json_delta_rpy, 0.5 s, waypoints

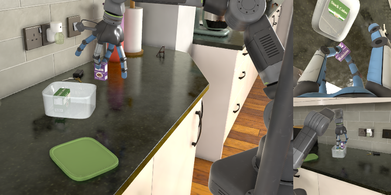R 507 360 155, 22 17 -96, 61 -79 0, 15, tips 0 -13 147, 89 0 145, 0 18 147, -90 0 145. Camera -449 759 477, 79 -48 -39, -50 -86 4

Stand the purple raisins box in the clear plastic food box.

{"arm": {"position": {"x": -9.1, "y": 75.6, "z": -9.1}, "rotation": {"roll": 0.0, "pitch": 0.0, "yaw": 15.7}, "grip": 0.00, "thumb": {"thumb_x": 0.0, "thumb_y": 8.0, "thumb_z": -3.9}, "index": {"index_x": 0.1, "index_y": 0.0, "index_z": -0.1}, "middle": {"middle_x": 0.2, "middle_y": -11.3, "middle_z": -4.9}, "ring": {"ring_x": 0.9, "ring_y": 0.0, "ring_z": 0.6}}}
